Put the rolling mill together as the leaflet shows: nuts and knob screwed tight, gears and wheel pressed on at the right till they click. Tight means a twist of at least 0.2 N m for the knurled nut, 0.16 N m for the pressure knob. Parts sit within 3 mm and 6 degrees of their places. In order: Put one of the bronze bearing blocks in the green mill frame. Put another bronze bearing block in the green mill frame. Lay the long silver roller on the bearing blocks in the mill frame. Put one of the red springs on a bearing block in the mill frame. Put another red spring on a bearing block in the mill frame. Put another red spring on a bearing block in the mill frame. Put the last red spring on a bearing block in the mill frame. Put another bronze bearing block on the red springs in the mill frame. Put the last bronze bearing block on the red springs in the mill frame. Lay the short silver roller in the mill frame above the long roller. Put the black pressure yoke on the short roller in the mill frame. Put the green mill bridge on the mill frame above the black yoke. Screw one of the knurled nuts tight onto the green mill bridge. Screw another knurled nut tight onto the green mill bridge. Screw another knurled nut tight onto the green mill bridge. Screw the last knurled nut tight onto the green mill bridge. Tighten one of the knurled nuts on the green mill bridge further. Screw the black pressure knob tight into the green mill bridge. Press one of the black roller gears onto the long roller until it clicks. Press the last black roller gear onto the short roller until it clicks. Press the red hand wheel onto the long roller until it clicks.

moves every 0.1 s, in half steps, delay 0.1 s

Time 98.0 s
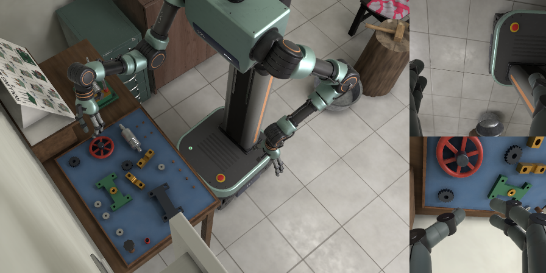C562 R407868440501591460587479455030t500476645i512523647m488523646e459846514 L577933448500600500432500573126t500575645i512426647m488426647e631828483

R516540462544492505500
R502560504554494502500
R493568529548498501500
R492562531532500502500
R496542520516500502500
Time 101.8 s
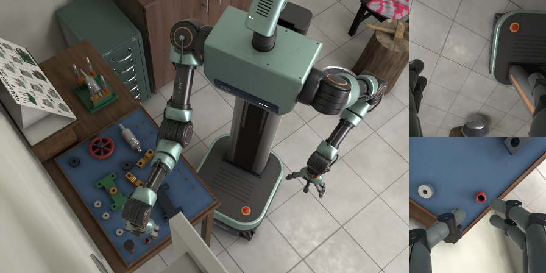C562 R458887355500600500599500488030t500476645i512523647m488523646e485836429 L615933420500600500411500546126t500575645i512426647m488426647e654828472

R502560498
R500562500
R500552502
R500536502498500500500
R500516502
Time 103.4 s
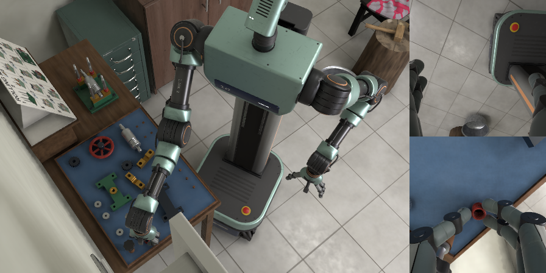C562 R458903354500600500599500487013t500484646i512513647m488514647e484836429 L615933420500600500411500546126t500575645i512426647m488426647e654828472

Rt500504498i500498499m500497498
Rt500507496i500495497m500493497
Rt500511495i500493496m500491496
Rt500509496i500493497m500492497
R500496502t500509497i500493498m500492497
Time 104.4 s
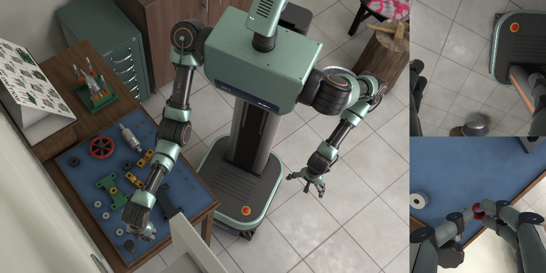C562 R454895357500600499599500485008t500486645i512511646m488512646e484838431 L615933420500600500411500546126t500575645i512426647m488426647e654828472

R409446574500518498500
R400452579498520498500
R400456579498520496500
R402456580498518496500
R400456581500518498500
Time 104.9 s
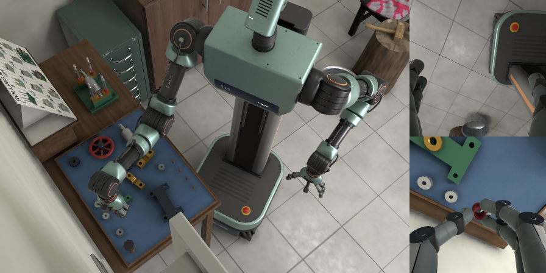C562 R430881376502600497595497468008t500486645i512511646m488512646e468843444 L615933420500600500411500546126t500575645i512426647m488426647e654828472

R400456581500520498500
R403458578498520498500
R400460579498520498500
R409468576500518498500
R431486559500514498500
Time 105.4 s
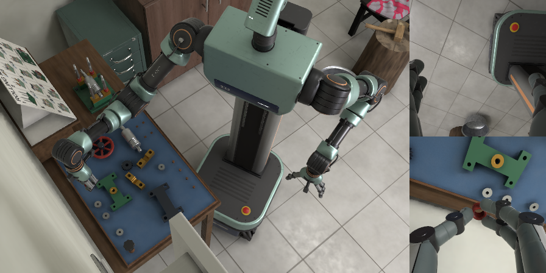C562 R403871397504600496587495452008t500486645i512511646m488512646e446838460 L615933420500600500411500546126t500575645i512426647m488426647e654828472

R456504535500508498500
R482508516500504500500
R495502506
hold
hold
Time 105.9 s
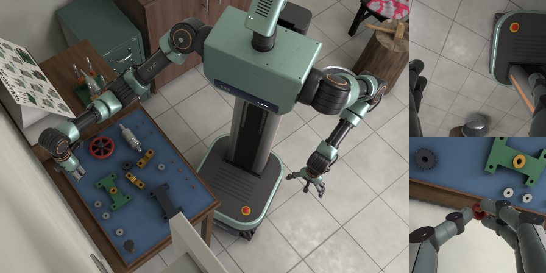C562 R395871404504600496584494447008t500486645i512511646m488512646e439834467 L615933420500600500411500546126t500575645i512426647m488426647e654828472

hold
hold
R504498500
hold
R504498500
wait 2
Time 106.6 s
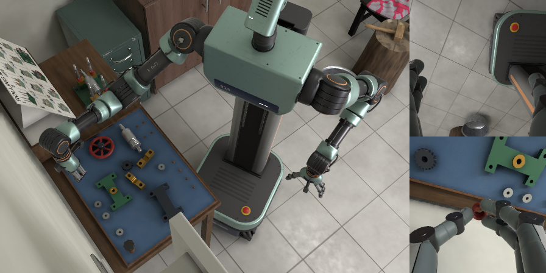C562 R395871404504600496585494447008t500486645i512511646m488512646e439835467 L615933420500600500411500546126t500575645i512426647m488426647e654828472

hold
B498502496
B492508484
B484516467
B477523451
B472529440
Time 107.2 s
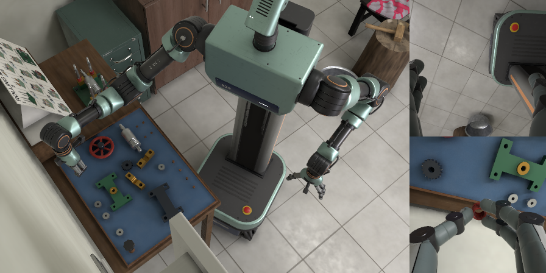C562 R396872416504600496581494441008t500486645i512511646m488512646e446835480 L616933418501600500414500551126t500575645i512426647m488426647e661828466

B469532434
B469533433
B471530438
B476525449
B482519460
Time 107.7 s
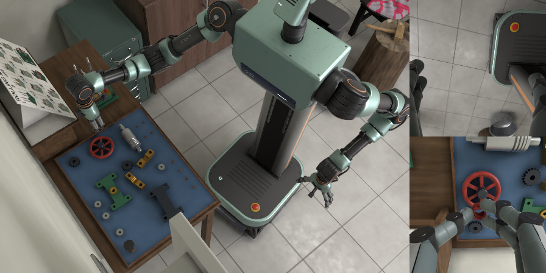C562 R410871460503600495565494424008t500486645i512511646m488512646e472835510 L625933411500600500428500570126t500575645i512426647m488426647e678828447

B491510478
hold
hold
hold
hold
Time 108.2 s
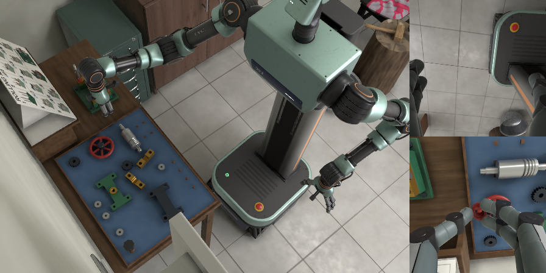C562 R413871470503600495561494421008t500486645i512511646m488512646e477835514 L625933408500600500432500574126t500575645i512426647m488426647e679828444

hold
hold
hold
hold
hold
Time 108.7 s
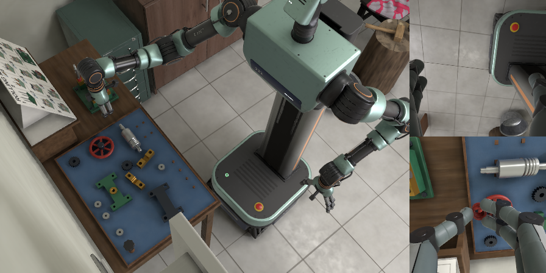C562 R414871470502600495561494421008t500486645i512511646m488512646e477835514 L625933409500600500432500574126t500575645i512426647m488426647e680828444

hold
R490486521
R475472545502500500500
R457456574504500500500
R447446591504498500500
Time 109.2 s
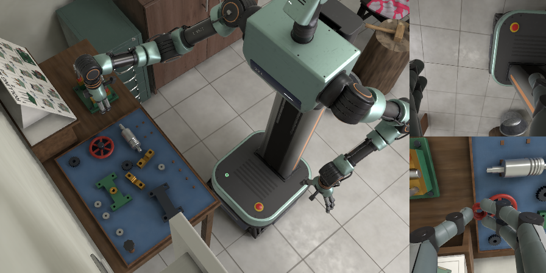C562 R411869474502600495561495421008t500486645i512511646m488512646e475832516 L625933408500600500432500574126t500575645i512426647m488426647e680828444

R443446594504498500500
R445450590504500500500
R463476564
R479500540502500500500
R492508517
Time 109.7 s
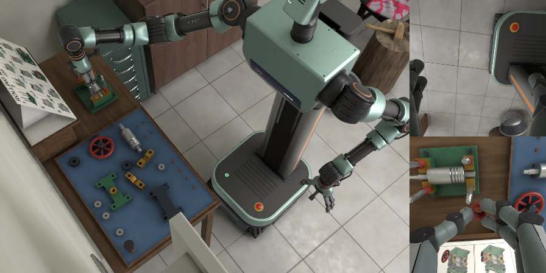C562 R397858497503600498561497421008t500486645i512511646m488512646e467820524 L625933409500600500432500574126t500575645i512426647m488426647e680828444

hold
R502498500502500502500
hold
hold
R502500500498500496500
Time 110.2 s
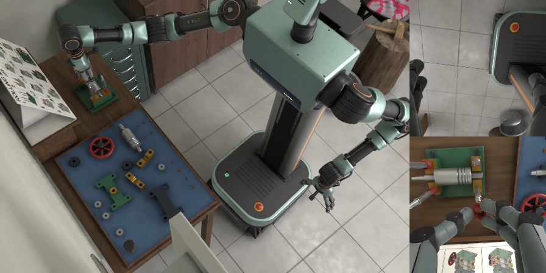C562 R396859499503600499562498421008t500486645i512511646m488512646e467820525 L625933409500600500432500574126t500575645i512426647m488426647e680828444

R502504500497500494500
R502510498
R504518498
R504528500
R504536500
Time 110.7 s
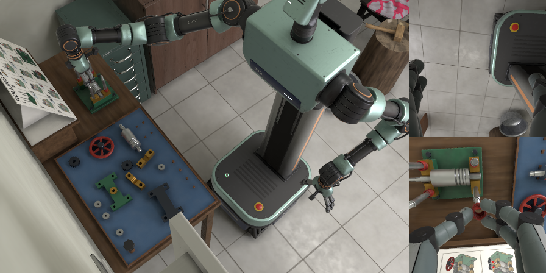C562 R396862499505600498561495421008t500486645i512511646m488512646e467820523 L625933409500600500432500574126t500575645i512426647m488426647e680828444

R502540500
R502542500
R502552500
R504562500
R504566500
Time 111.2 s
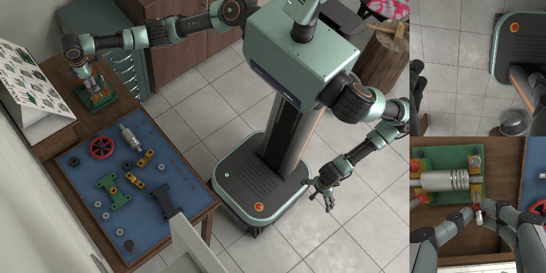C562 R396876499506600498561495421008t500486645i512511646m488512646e469824522 L625933409500600500432500574126t500575645i512426647m488426647e680828444

R502562498
R502548498
R504528498
R504512498
hold
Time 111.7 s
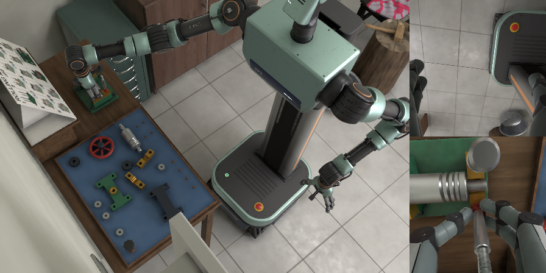C562 R396888499505600498561495421008t500486645i512511646m488512646e470825519 L625933409500600500432500574126t500575645i512426647m488426647e680828444

hold
Rt500505498i500497499m500497499
Rt500501500i500500501m500499500
Rt500499500i500502500m500502500
Rt500497500i500503500m500503500
R502498500t500497500i500504500m500504500
Rt500494500i500508500m500507500
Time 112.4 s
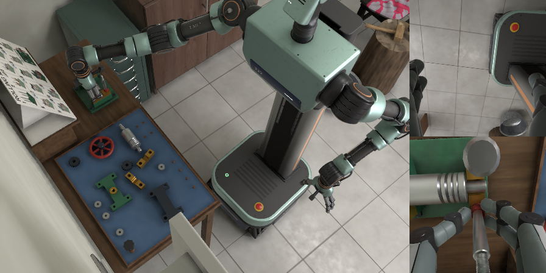C562 R396889498505600498561495421013t500483646i512513646m488513646e470825519 L625933409500600500432500574126t500575645i512426647m488426647e680828444

Ri500507500
Rt500497500
Ri500503500m500503501
hold
R502488500
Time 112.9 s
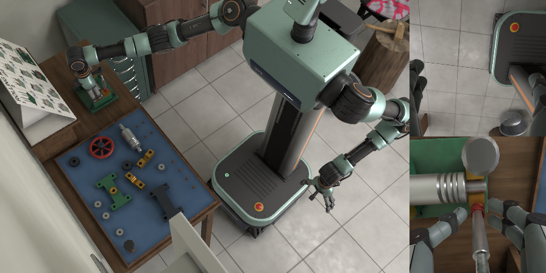C562 R396889498505600498561495421025t500478646i512520646m488520646e470825519 L625933409500600500432500574126t500575645i512426647m488426647e680828444

R502470500
R502446502
R502416502
R502398500t500496500i500505500m500505500
R502392500
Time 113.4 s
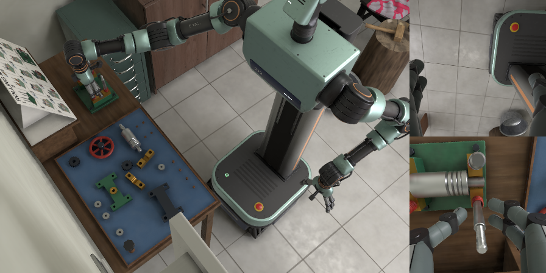C562 R396876499505600498561495421026t500478646i512521646m488521647e468823523 L625933409500600500432500574126t500575645i512426647m488426647e680828444

R500400486500504498500t500496500i500504500
R496420461500510498500
R494452427502520500500
R493484399502530500500
R500506379502538500500
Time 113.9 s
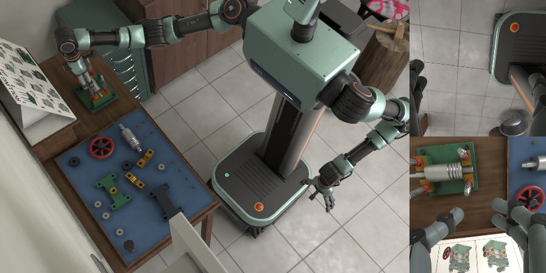C562 R395856491505600498555496417035t500473646i512525647m488526647e465817516 L625933409500600500432500574126t500575645i512426647m488426647e680828444

R510522374504540500500
R522532378504542502500
R531536387502542502500
R541540390502544502500
R549542391502544502500
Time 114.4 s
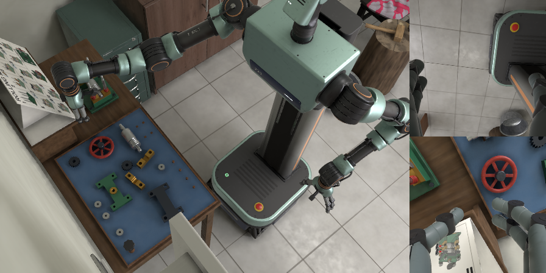C562 R398863458504600499521498402035t500473646i512525647m488526647e467815492 L625933408500600500432500574126t500575645i512426647m488426647e680828444

R556542398502542502500
R565542403500542502500
R575542410500544502500
R584542413502544502500
R589538422502542502500
